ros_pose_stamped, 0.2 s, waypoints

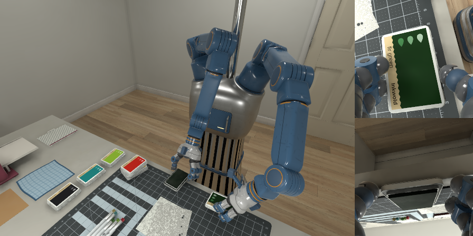R 512 11 22, 58 -1 -82, 20 97 13, 76, tips 0 -50 116, 15 48 117, -15 48 117. L 591 224 59, 2 -57 -82, -98 15 -13, 55, tips 0 39 116, 15 -35 117, -15 -42 118. Camera 1020 294 638, -73 -44 -53, -52 85 0
right_pose: {position: {x: 0.5118, y: 0.0115, z: 0.0216}, orientation: {x: 0.118, y: 0.946, z: 0.032, w: 0.300}}
right_gripper: {position: 0.0758}
right_thumb: {thumb_x: 0.0000, thumb_y: -0.0501, thumb_z: 0.1161}
right_index: {index_x: 0.0147, index_y: 0.0483, index_z: 0.1171}
right_middle: {middle_x: -0.0149, middle_y: 0.0485, middle_z: 0.1174}
left_pose: {position: {x: 0.5908, y: 0.2239, z: 0.0594}, orientation: {x: 0.608, y: -0.737, z: 0.235, w: 0.181}}
left_gripper: {position: 0.0551}
left_thumb: {thumb_x: 0.0000, thumb_y: 0.0393, thumb_z: 0.1158}
left_index: {index_x: 0.0153, index_y: -0.0353, index_z: 0.1172}
left_middle: {middle_x: -0.0151, middle_y: -0.0416, middle_z: 0.1176}

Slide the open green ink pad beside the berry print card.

right_pose: {position: {x: 0.5132, y: 0.0114, z: 0.0195}, orientation: {x: 0.118, y: 0.946, z: 0.029, w: 0.299}}
right_gripper: {position: 0.0733}
right_thumb: {thumb_x: 0.0000, thumb_y: -0.0476, thumb_z: 0.1161}
right_index: {index_x: 0.0149, index_y: 0.0458, index_z: 0.1173}
right_middle: {middle_x: -0.0149, middle_y: 0.0457, middle_z: 0.1174}
left_pose: {position: {x: 0.5914, y: 0.2241, z: 0.0588}, orientation: {x: 0.607, y: -0.737, z: 0.235, w: 0.180}}
left_gripper: {position: 0.0401}
left_thumb: {thumb_x: 0.0000, thumb_y: 0.0352, thumb_z: 0.1151}
left_index: {index_x: 0.0153, index_y: -0.0342, index_z: 0.1167}
left_middle: {middle_x: -0.0139, middle_y: -0.0346, middle_z: 0.1166}
